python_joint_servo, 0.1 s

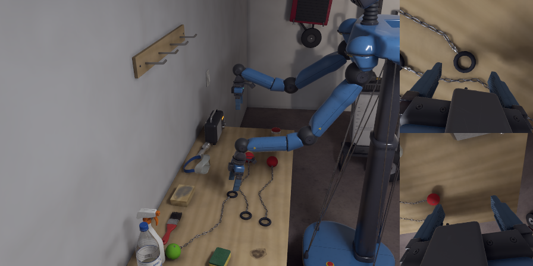R joints 0 48 64 0 -113 0, 683 -215 294, 0 0 -100, 0 -100 0, 94. L joints 10 27 61 -3 -77 12, 631 323 74, 19 8 -98, 37 -93 0, 94. Torso joints 830. Camera 344 1923 1180, 24 -86 -44, -97 -24 -6
right.servo_j([0.000, 0.841, 1.125, 0.000, -1.966, 0.000])
right.gripper.move(0.094)
left.servo_j([0.175, 0.477, 1.064, -0.045, -1.335, 0.208])
left.gripper.move(0.094)
torso.move(0.830)

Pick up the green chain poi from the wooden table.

left.servo_j([0.177, 0.479, 1.060, -0.044, -1.333, 0.205])
left.gripper.move(0.080)
